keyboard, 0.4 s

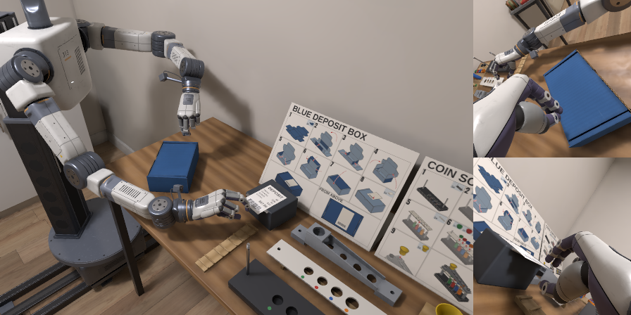R 10 695 706, 84 53 3, 53 -85 2, 30, tips 15 24 124, 24 69 126, 6 69 126, -10 40 66, -21 39 60. L -181 634 1046, 0 100 0, 8 0 100, 0, tips 15 -42 124, 24 -51 126, 7 -52 125, -10 -41 61, -21 -40 55. Base. Camera 1553, 0 58 81, 100 0 0

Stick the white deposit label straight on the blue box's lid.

R> d8 w6 x1
